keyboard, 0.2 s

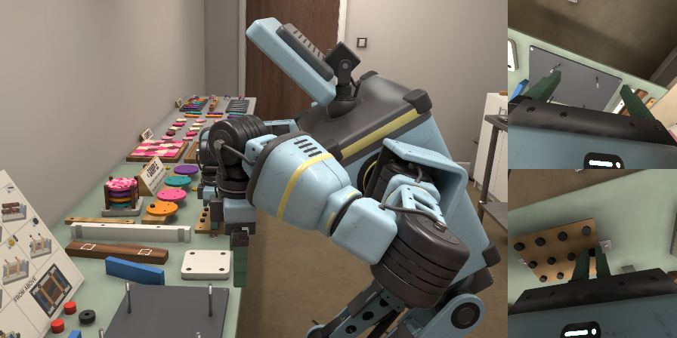R -100 578 1240, 0 100 0, -5 0 -100, 12. L -21 402 719, 0 100 0, 10 0 -100, 110. Base. Camera 604, 0 32 95, 100 -2 0

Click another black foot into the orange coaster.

R> r2 x12
